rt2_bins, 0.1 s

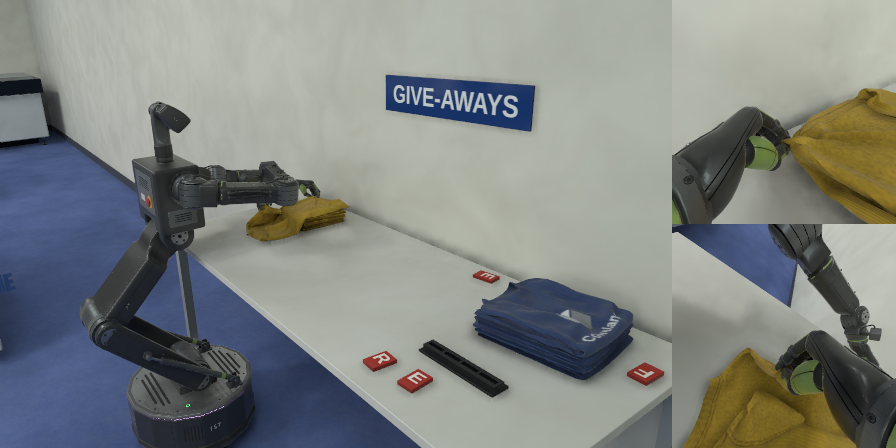R 421 44 100, 1 1 -100, 18 98 1, 0, tips 12 52 119, 21 56 126, 1 57 126, -13 49 122, -28 52 110. L 752 138 49, 21 -58 -79, -91 18 -37, 0, tips 15 -51 120, 22 -58 126, 4 -53 125, -13 -51 122, -28 -53 109. Base. Camera -569 -2020 828, 52 78 -34, 83 -56 -3

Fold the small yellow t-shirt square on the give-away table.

0 128 128 128 128 128 128 255 128 128 128 128 128 128 128 128 128 128 128 128 128 128 128 130 130 130 131 127 127 255 128 128 128 128 128 128 128 128 128 128 128 128 128 128 128 128 128 128
